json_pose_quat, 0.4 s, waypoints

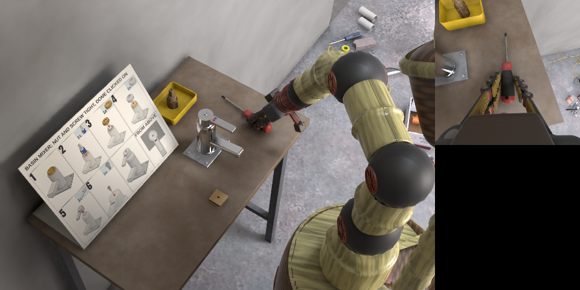R 360 -480 30, 44 -25 -86, -49 -87 0, 33. Base. Camera 171 661 1493, 16 -56 -81, -96 -27 0
{"arm": {"position": [0.360, -0.480, 0.030], "rotation": [0.066, 0.934, -0.246, 0.251], "gripper": 0.033}, "base": [0.000, 0.000, 0.000]}

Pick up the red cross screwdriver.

{"arm": {"position": [0.360, -0.480, 0.041], "rotation": [0.065, 0.934, -0.247, 0.252], "gripper": 0.022}, "base": [0.000, -0.001, 0.000]}
